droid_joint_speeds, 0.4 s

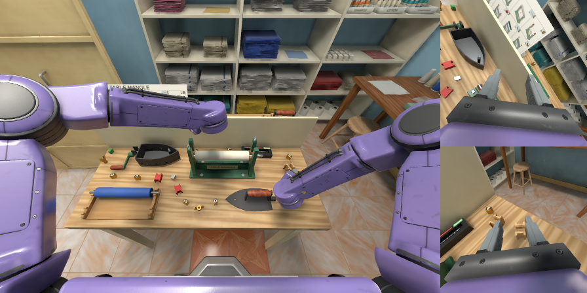R joints 119 26 16 127 10 95 133, 465 -342 103, 60 -60 -53, -70 -71 0, 48. L joints 122 16 58 99 41 95 108, 600 98 288, 66 37 -65, 68 -67 31, 54. Torso joints 834. Base. Head 0 50. Camera 128 0 705, 64 0 -77, 0 -100 0

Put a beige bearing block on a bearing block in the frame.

[-0.12, -0.02, 0.03, -0.07, 0.02, 0.06, 0.04, 0.49, 0.25, 0.77, -0.27, 0.54, -0.27, -0.58, -0.47, 0.42, 0.000, 0.000, 0.000, 0.000, 0.00, 0.00]
